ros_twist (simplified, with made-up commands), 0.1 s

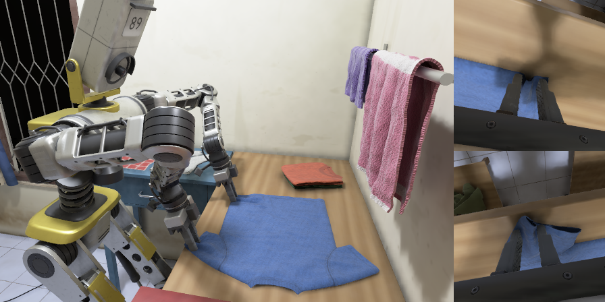R 307 -50 17, 34 2 -94, -4 100 1, 23. L 367 232 16, 34 1 -94, -4 100 0, 22. Base. Camera 532 -734 563, -18 92 -36, 98 20 1

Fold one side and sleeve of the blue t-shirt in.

right_twist: {linear: {x: 0.000, y: 0.000, z: 0.000}, angular: {x: 0.00, y: 0.00, z: 0.00}}
right_gripper: {position: 0.017}
left_twist: {linear: {x: 0.000, y: -0.016, z: -0.001}, angular: {x: 0.00, y: 0.00, z: 0.00}}
left_gripper: {position: 0.016}
cmd_vel: {linear: {x: 0.000, y: 0.000}, angular: {z: 0.00}}
